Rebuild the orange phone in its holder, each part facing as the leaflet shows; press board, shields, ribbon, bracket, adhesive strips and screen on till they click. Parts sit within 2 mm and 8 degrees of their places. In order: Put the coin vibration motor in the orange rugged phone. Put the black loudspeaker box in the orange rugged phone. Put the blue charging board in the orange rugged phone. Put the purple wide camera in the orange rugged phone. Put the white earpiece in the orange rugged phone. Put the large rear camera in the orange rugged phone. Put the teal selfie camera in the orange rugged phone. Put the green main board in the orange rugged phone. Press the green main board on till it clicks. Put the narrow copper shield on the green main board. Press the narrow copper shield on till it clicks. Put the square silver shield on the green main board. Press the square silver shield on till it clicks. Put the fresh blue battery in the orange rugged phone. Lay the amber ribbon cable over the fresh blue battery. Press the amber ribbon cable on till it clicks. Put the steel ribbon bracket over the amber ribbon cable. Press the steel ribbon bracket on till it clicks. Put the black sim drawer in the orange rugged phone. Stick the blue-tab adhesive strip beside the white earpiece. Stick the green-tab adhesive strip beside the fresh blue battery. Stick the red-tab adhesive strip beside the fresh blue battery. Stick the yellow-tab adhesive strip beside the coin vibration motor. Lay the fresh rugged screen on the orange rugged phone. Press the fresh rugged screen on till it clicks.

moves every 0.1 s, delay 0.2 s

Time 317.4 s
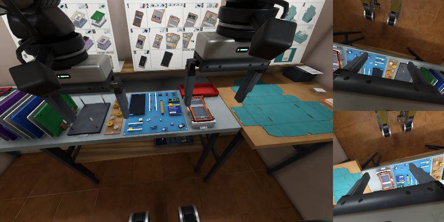C545 R526544301500600500401500489110e597502292 L461552295500600500401500489110e393509275 E494545

hold
B499500499
B497500496
B495500492
B493500489
B491500488
B491500488
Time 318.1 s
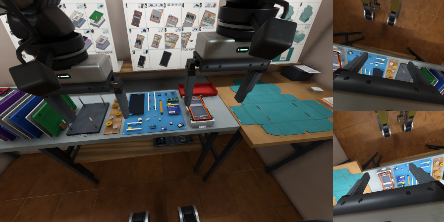C545 R526544301500600500401500489110e597502292 L461552295500600500401500489110e393509275 E494545

B493500489
B495500492
hold
hold
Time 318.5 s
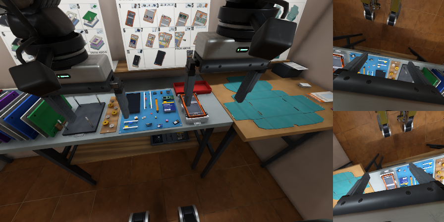C545 R526544301500600500401500489110e597502292 L461552295500600500401500489110e393509275 E494545

hold
hold
hold
hold
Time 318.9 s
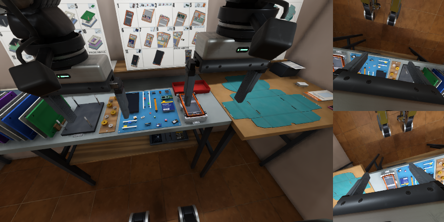C545 R526544301500600500401500489110e597502292 L461552295500600500401500489110e393509275 E494545

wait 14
E503501
E518504
E543509
E574515
E604521
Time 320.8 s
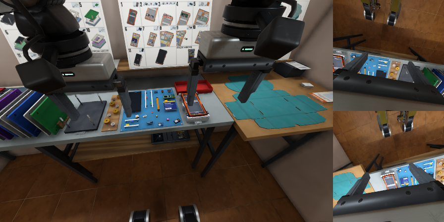C545 R529544300500600500400500493110e599502288 L464552296500600500400500493110e395509279 E496545

E629526
E647529
E656531
E655531
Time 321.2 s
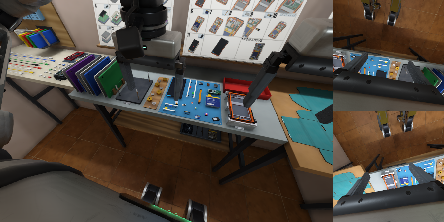C551 R557542281500600500408500538110e615500239 L497550307500600500408500538110e428507322 E523551

E646529
E629526
E604521
E573515
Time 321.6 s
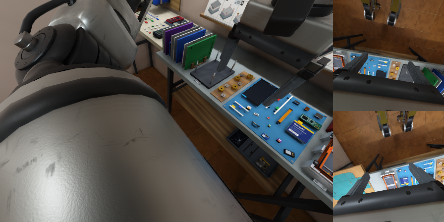C558 R576540236500600500452500588110e595497167 L545547293500600500451500587110e501505349 E561558

hold
hold
hold
hold
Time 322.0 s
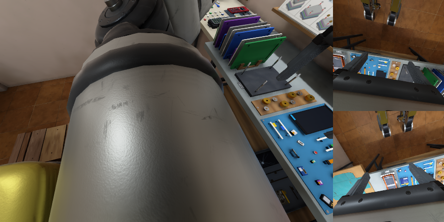C562 R574539213500600500481500598110e570496142 L562546277500600500481500598110e536504344 E579562

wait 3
E497499
E480494
E452487
E418479
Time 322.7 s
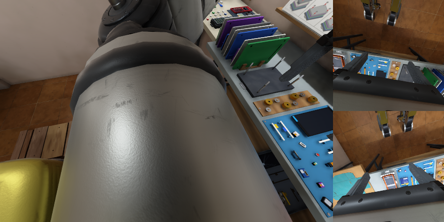C562 R574539213500600500481500598110e570496142 L562546277500600500481500598110e537504344 E579562

E389471
E368465
E358463
E361464
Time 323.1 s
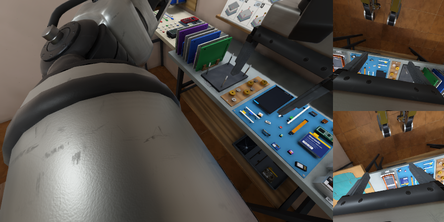C556 R576540239500600500447500585110e598498171 L542548295500600500447500585110e495505348 E559556

E375467
E401474
E435483
hold
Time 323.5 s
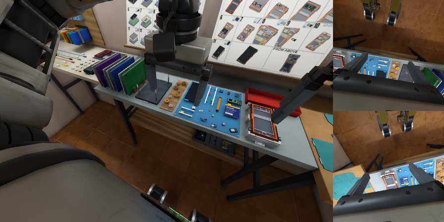C547 R559543278500600500409500541110e615501235 L500551306500600500409500541110e431508323 E525547

hold
hold
hold
hold
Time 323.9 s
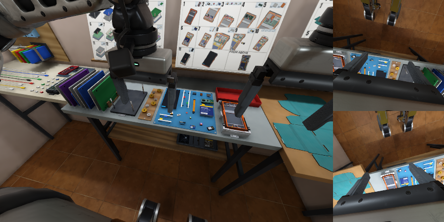C545 R550544287500600500403500526110e613502253 L487552304500600500403500525110e416509310 E515545

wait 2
B500500498
B500500491
B501500482
B501500473
B502500465
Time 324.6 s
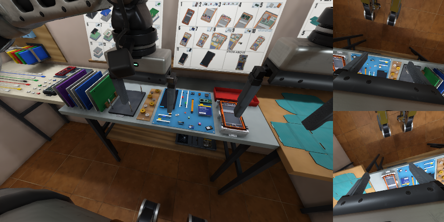C545 R550544287500600500403500525110e613502254 L487552304500600500403500525110e416509309 E515545

L501500500 B502500457
R501500500 B502500450
B503500443
B503500437
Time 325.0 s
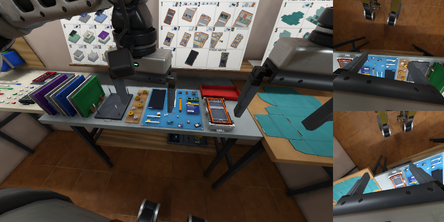C545 R550544287500600500403500525110e612502255 L487552304500600500403500525110e415509308 E515545

B503500432
R500500499 B503499428
B503499425
B504500422
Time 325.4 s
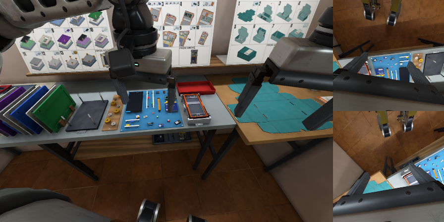C545 R550544287500600500403500525110e612502256 L487552304500600500403500525110e414509308 E515545

B504500420
R500500500 L500500500 B504500420
B503500421
B503500422
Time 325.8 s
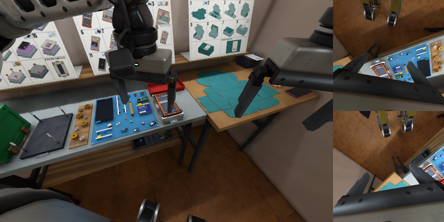C545 R550544287500600500403500525110e612502256 L487552304500600500403500525110e414509307 E515545

B503500424
B503500428
B503499433
B503499438
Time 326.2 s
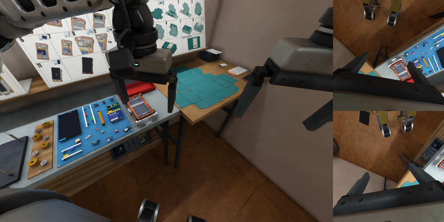C545 R550544287500600500403500525110e612502256 L487552304500600500403500525110e414509308 E515545

B503500443
B502500450
L499500500 B502500458
B502500466
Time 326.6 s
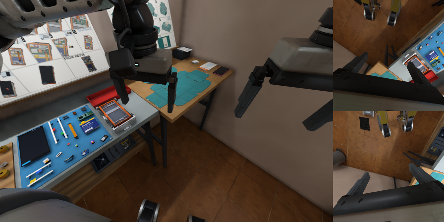C545 R550544287500600500403500525110e612502255 L487552304500600500403500525110e415509308 E515545

R499500501 B501500474
B501500482
L499500500 B500500491
L499500500 B505500498
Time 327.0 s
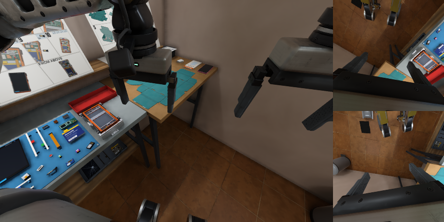C545 R550544287500600500403500525110e613502254 L487552304500600500403500525110e416509309 E515545

B518500501
B533500501
B542500500
B539500500
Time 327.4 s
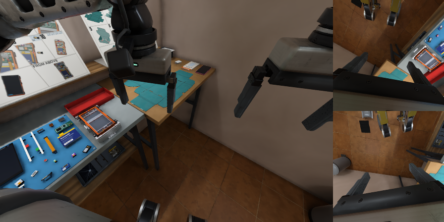C545 R550544287500600500403500525110e613502252 L487551304500600500403500525110e416509309 E515545

B527500500
B511500501
B501500506
B497500516
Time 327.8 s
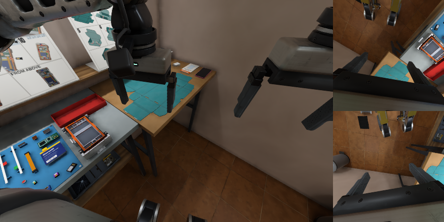C545 R550544287500600500403500525110e612502252 L487552304500600499403500525110e416509309 E515545

B498500528
R499500501 B500500539
R499500501 B501500548
L499500500 B501500556
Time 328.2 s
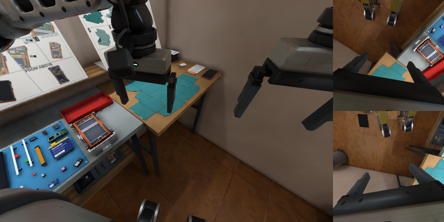C545 R550544287500600500403500525110e613502252 L487552304500600500403500525110e418509311 E515545

B500500563
B500500569
B500500573
B500500576
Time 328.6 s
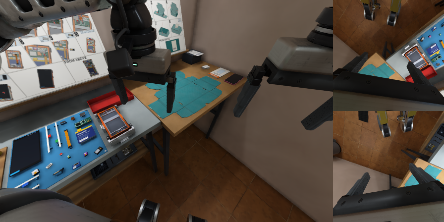C545 R550544287500600500403500525110e613502250 L487552304500600500403500525110e418509312 E515545

B500500577
R499500500 B500500576
B500500574
R500500500 B500500570
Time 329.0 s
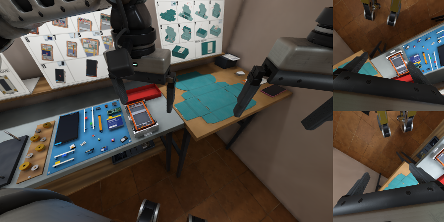C545 R550544287500600500403500525110e614502250 L487552304500600500403500525110e419509312 E515545

B500500565
L500500500 B500500558
B500500550
B500500541
